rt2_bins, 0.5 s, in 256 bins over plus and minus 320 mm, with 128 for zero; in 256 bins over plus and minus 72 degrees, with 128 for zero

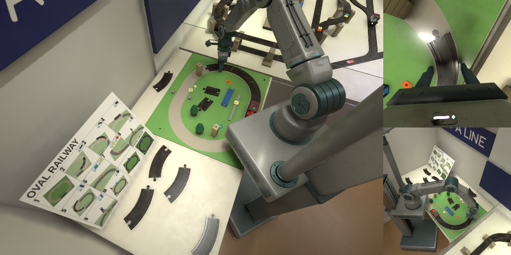R 626 -42 819, 0 1 -100, 90 -44 0, 66. Base. Camera -109 516 1617, 45 -23 -86, -43 -90 2

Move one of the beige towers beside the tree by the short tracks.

0 128 143 165 128 128 103 101 128 128 128
